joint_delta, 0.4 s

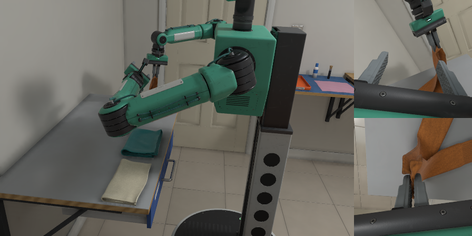R joints 91 84 -97 121 87 -80 -72, 457 -427 997, 8 6 -100, 94 33 9, 5. L joints 69 21 -89 107 -157 0 -173, 489 -205 1093, 7 -100 -1, -77 -5 -64, 80. Torso joints 678. Base. Camera 155 1264 1523, 9 -91 -41, -99 -12 4

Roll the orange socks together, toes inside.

R587388518495574398687498 L501500500501500501501500 B500500500
